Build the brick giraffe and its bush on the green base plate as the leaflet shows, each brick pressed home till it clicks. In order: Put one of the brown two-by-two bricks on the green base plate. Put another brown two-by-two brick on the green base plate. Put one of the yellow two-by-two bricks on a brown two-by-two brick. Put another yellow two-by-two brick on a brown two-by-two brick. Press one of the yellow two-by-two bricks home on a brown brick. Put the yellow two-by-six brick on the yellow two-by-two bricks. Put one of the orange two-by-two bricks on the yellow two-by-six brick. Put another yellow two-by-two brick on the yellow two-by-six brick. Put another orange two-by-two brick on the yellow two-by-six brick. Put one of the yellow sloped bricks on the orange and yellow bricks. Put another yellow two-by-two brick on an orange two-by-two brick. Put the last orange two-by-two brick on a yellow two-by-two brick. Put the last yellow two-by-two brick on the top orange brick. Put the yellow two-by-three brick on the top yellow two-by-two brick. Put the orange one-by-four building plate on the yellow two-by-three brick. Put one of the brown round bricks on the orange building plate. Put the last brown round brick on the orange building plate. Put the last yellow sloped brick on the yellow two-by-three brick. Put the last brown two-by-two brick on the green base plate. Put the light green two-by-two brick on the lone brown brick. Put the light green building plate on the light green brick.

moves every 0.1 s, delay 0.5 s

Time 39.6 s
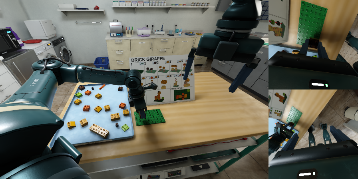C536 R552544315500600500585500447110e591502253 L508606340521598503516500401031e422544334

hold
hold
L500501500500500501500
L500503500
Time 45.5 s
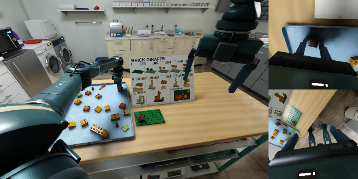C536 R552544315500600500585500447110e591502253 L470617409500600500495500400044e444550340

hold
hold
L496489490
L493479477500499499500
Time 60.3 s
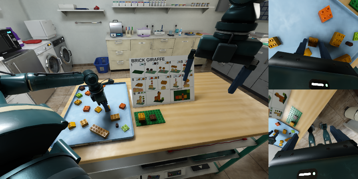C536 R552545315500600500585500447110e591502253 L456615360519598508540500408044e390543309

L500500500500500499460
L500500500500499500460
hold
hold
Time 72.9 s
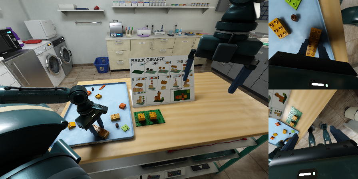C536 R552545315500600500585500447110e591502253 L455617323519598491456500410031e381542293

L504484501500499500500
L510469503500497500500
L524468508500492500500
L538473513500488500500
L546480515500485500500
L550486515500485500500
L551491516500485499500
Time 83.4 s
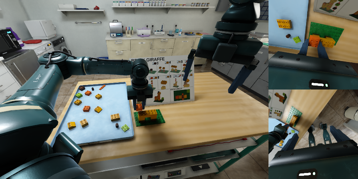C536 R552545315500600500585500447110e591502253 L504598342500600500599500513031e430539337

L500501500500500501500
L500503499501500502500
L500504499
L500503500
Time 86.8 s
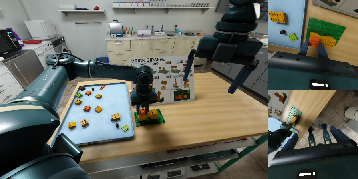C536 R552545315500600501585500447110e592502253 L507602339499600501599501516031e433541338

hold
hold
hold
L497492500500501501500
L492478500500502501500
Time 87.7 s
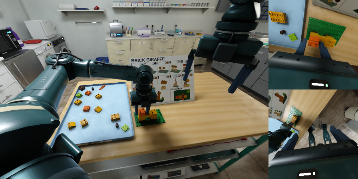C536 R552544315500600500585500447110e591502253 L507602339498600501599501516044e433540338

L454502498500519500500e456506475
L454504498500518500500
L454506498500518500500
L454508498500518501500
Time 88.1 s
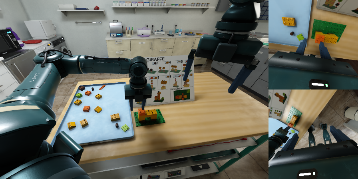C536 R552545315500600500585500447110e591502253 L498593338499600501600501506044e424537335

L455509498499519501500
L455509498499519501500
L455510498500519501500
L454512497500519501500e475507457
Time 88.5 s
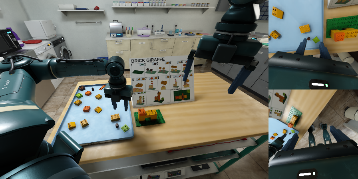C536 R552545315500600500585500447110e591502253 L478593337500600501598500478044e405540324

L456513497500518501500e480508458
L457513498500518501500
L463514499500515501500
L472516499500509501500
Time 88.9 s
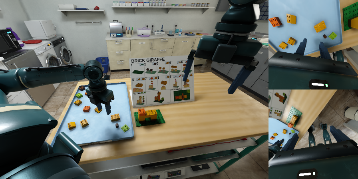C536 R552545315500600500585500447110e592502253 L459597336500600501588500452044e389542308

L484512499500504500500
L493505500
L498501500
hold
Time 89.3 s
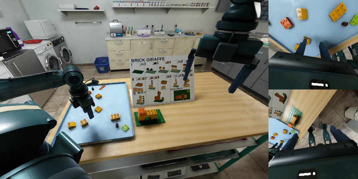C536 R552544315500600500585500447110e591502253 L439602335500600500571500430044e380544289

hold
L501509499
L501518498
L501521498499500500500
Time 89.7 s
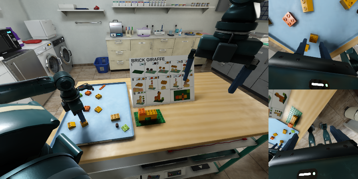C536 R552545315500600500585500447110e591502253 L431607334500600500565500424044e377544282

L500520499
L500514500e501503502
L500507500
hold
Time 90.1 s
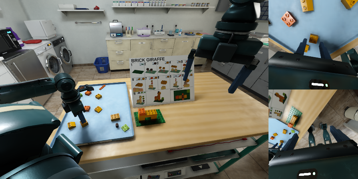C536 R552545315500600500585500447110e591502253 L431610334500600500565500424044e377544282

hold
L500500500500500500460
L500500500500500500460
L500500500500500500460
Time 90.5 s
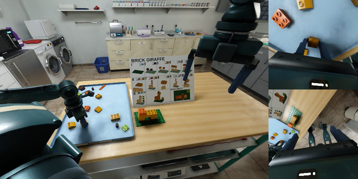C536 R552545315500600500585500447110e591502253 L431617334500600500565500424044e378544284

L500500500500500500466
hold
hold
hold
hold
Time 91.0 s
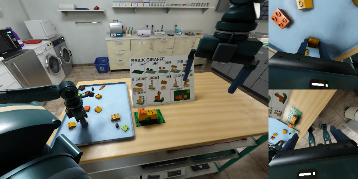C536 R552545315500600500585500447110e591502253 L431617334500600500565500424031e378544284

L504486501
L510471501500501500500
L522467502500504500500
L534471503500507500500
L542476504500509500500
L545480504500509500500
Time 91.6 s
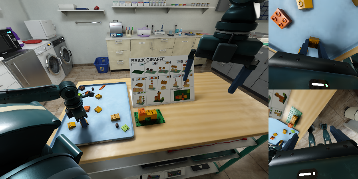C536 R552545315500600500585500447110e591502252 L432615334500600500565500424031e378544284

L546484504500508500500
L548486504500509500500
L548488504500509499500
L548490504500509499500
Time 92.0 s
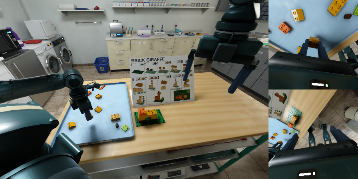C536 R552545315500600500585500447110e591502253 L443603335500600500559500419031e380544290

L549491504500509500500e540490537
L550492504500509500500
L549494505500508499500
L549496505500508499500
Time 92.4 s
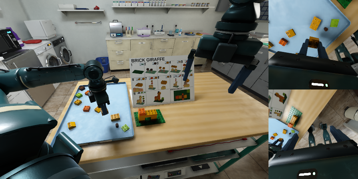C536 R552545315500600500585500447110e591502253 L463596337499600500547500412031e391542310

L549498504500509499500
L549501504500509500500
L547505504500508500500
L541510504500508499500e541501510
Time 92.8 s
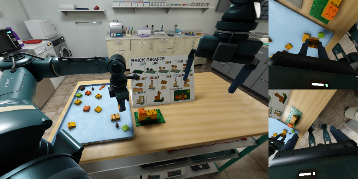C536 R552544315500600500585500447110e591502253 L485592339499600500535500406031e408538327

L527516502501505499500e525501505
L514519501501502499500e512504502
L504514501e505508501
L500507501e500504500
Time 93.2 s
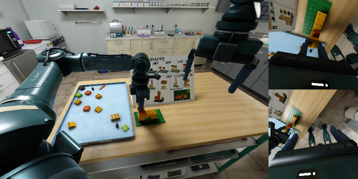C536 R552544315500600500585500447110e591502253 L506592341499600500523500403031e429537337

Re501499500 L499503500500500500500
Le499500500
hold
hold
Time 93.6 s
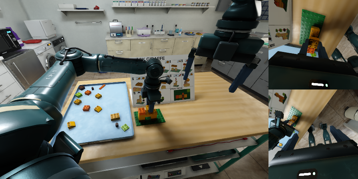C536 R552544315500600500585500447110e591502252 L517598342500600500516500401031e442538340

L497499501
L494500500500501501500
L494501500
L497502500
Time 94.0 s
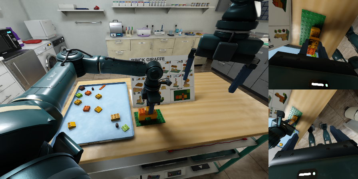C536 R552544315500600500585500447110e591502253 L516599342500600500516500401031e442538340

L499502500
L500502499
L500503500
L500504500
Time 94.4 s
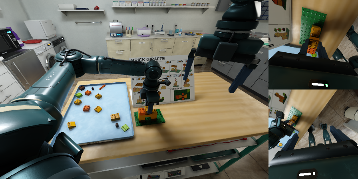C536 R552544315500600500585500447110e591502253 L515599342499600500516500401031e441538339

L500509500
L500513500
L500512500
hold
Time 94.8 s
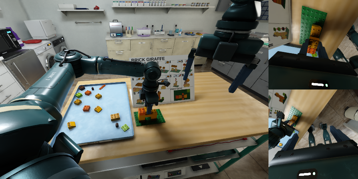C536 R552544315500600500585500447110e591502253 L514600342499600500516500401031e440539339

L500506500
L500502500
L500501500
hold
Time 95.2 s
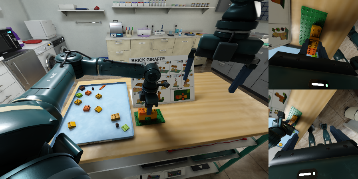C536 R552544316500600501585500447110e591502253 L515602343500600501516501401031e441540340

hold
hold
L500501500500500500513
hold
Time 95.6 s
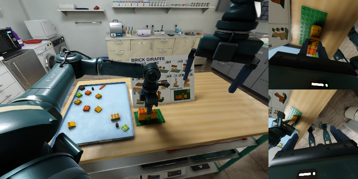C536 R552544315500600500585500447110e591502253 L514601342499600500516500401031e440539339

hold
hold
L499497500
L495485501
L489474503
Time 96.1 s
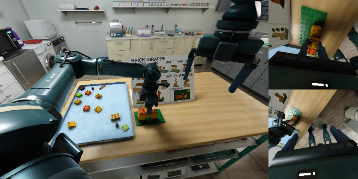C536 R552544315500600501585500447110e591502253 L514602342500600500516500401035e440540339

L475476505500501499500
L461483508500502497500
L453492510500503497500
L451497510501503497500e451502479
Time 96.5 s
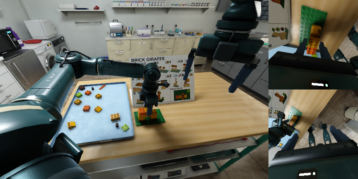C536 R552544315500600500585500447110e591502252 L514601342499600500516500401044e440539339

L452501510501502497500e452501475
L453503510500502497500
L452505510500503497500
L452506510500503497500
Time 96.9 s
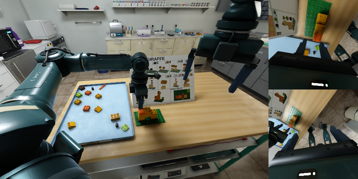C536 R552544315500600500585500447110e591502253 L501591345503600500514500401044e428537336

L452508509500503497500
L452508510500503497500
L453509510500502497500
L453509510500502497500
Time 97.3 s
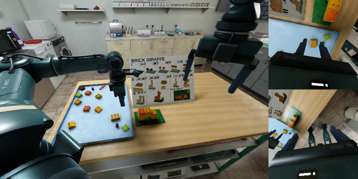C536 R552545315500600500585500447110e591502253 L480592349508600501510500400044e407539326

L453510510501503497500
L453511510501503498500
L455512509500502498500
L459513508500502498500
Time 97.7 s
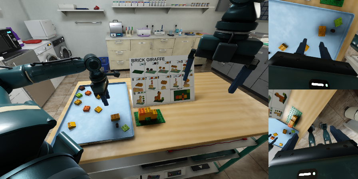C536 R552544315500600500585500447110e591502253 L459596353513599500505500400044e392542311

Re500500501 L468513507500502498500e495504489
L479513504
L490508502
hold
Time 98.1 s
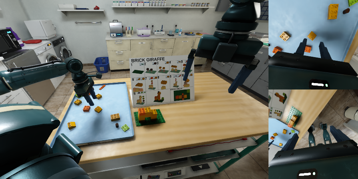C536 R552544315500600500585500447110e591502253 L438600357518598500501500400044e384543298

hold
hold
L500510500
L500520500
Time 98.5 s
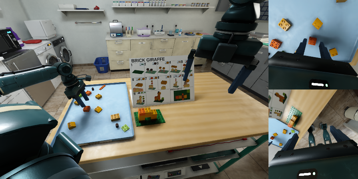C536 R552545315500600500585500447110e592502253 L426606359521598500499500400044e381544293

L500523500
L500520500
L500513500
L500507500
L500503500
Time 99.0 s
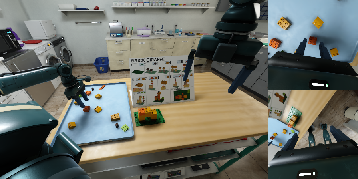C536 R552545315500600500585500447110e591502253 L426608359521598500499500400044e381544293

hold
hold
L500500500500500500460
L500500500500500500460
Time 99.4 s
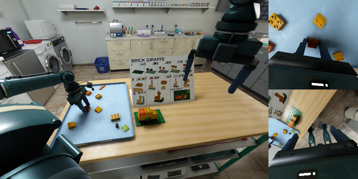C536 R552545315500600500585500447110e591502253 L426616359521598500499500400044e382544295

L500500500500500500460
hold
hold
hold
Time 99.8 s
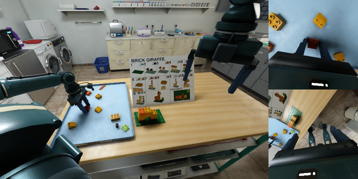C536 R552545315500600500585500447110e591502253 L426617359521598500499500400044e382544295

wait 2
L504485499
L510471498
L523467496500499500500
L536471494500498500500
L544476493500498500500
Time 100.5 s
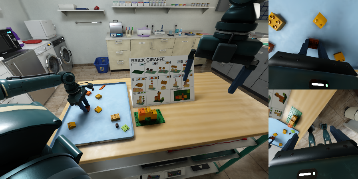C536 R552545315500600500585500447110e591502253 L426617359521598500499500400031e382544295

L547481492500498499500
L548485492499498499500
L548487491499497500500
L549489491500497500500
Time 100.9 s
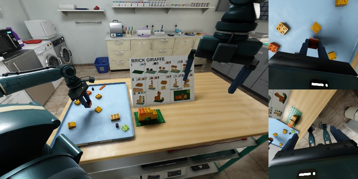C536 R552545315500600500585500447110e592502253 L435604358520598501501500400031e382543296

L549490491500498499500
L549491491500498499500
Re500500500 L549492492500498499500e528494530
L550493492500498499500e532493530
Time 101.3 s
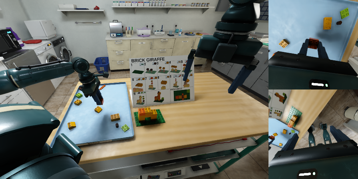C536 R552545315500600500585500447110e592502253 L453598355520598501504500400031e386543303

L550494491500497499500e536492529
L549496491
L550497492500498500500
L550499492500497500500
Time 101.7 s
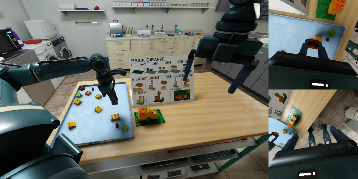C536 R552545315500600500585500447110e591502253 L475594351520598502508500400031e395542315

L549501492500497499500
L547506492500498499500e543498516
L542510493e540498512
L530515496500499499500
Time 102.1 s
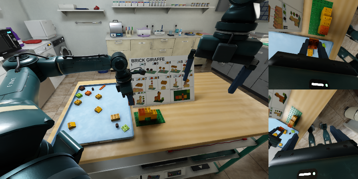C536 R552545315500600500585500447110e592502253 L500591347520598502512500401031e415538331

L517517498
L507513499
L502507500
hold
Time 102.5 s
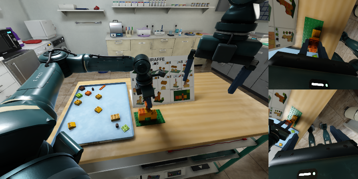C536 R552545315500600500585500447110e592502253 L520594344520598503515500401031e434537338

hold
hold
L497501500500500502500
L494501500
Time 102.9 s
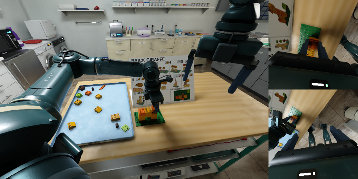C536 R552545315500600500585500447110e591502253 L525599344521598503516500401031e439539339

L495502500
L498502500500500501500
L499503500
L500503500
L500503500
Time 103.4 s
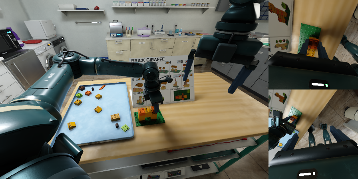C536 R552545315500600500585500447110e591502253 L524599344520598503516500401031e439539339

L500504500
L500508500
L501512500
L501512500
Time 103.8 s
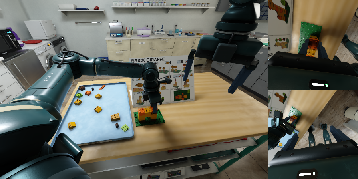C536 R552545315500600500585500447110e591502253 L523600344518598503516500401031e438540339

L500509500
L500505500
L499500500
hold
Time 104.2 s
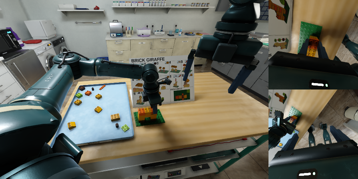C536 R552545315500600501585500447110e592502253 L523602344518598504516501401031e439541339

hold
hold
hold
L500500500500500500513
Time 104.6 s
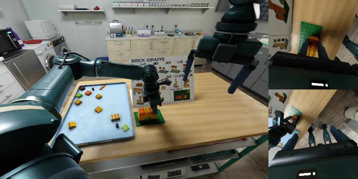C536 R552545315500600501585500447110e592502253 L523602344519598504516501401031e439541339

hold
hold
hold
L499497500
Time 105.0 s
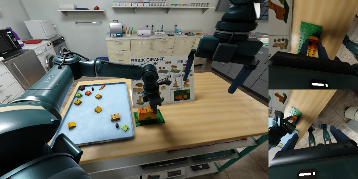C536 R552545315500600500585500447110e591502253 L523602344519598504516501401031e438541339

L493486500500499500500
L487476501500496501500
L479477504500486501500e483486495
L474485505499476502500
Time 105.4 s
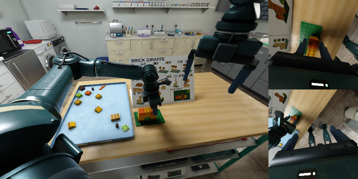C536 R552545315500600500585500447110e591502253 L523602344519598504516501401044e438541339

L470492506499471502500
L469496506499470502500
L468499507498471502500
L469501507498472502500
